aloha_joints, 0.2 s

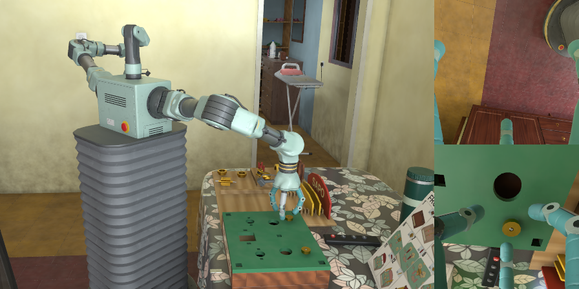R joints 65 115 -95 101 -105 73 120, 150 -658 118, -1 0 -100, 92 40 -1, 58, tips 0 -37 146, 33 18 147, -32 19 147. L joints -5 115 6 103 -97 102 -107, 361 502 338, 0 0 -100, 0 -100 0, 142, tips 0 82 147, 71 -41 147, -71 -41 147. Torso joints 369. Base. Camera -886 -1298 737, 70 65 -30, 68 -73 1
[-0.086, 2.010, 0.102, 1.803, -1.696, 1.783, -1.870, 1.00, 0.000, 0.082, 0.147, 0.071, -0.041, 0.147, -0.071, -0.041, 0.147, 1.140, 2.012, -1.652, 1.763, -1.828, 1.269, 2.101, 0.41, 0.000, -0.037, 0.146, 0.033, 0.018, 0.147, -0.032, 0.019, 0.147, 0.369, 0.000, 0.000, 0.000]

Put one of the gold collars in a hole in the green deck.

[-0.085, 2.011, 0.101, 1.802, -1.695, 1.784, -1.871, 1.00, 0.000, 0.082, 0.147, 0.071, -0.041, 0.147, -0.071, -0.041, 0.147, 1.113, 1.927, -1.590, 1.952, -1.945, 1.287, 2.199, 0.41, 0.000, -0.037, 0.146, 0.033, 0.018, 0.147, -0.031, 0.019, 0.147, 0.369, 0.000, 0.000, 0.000]
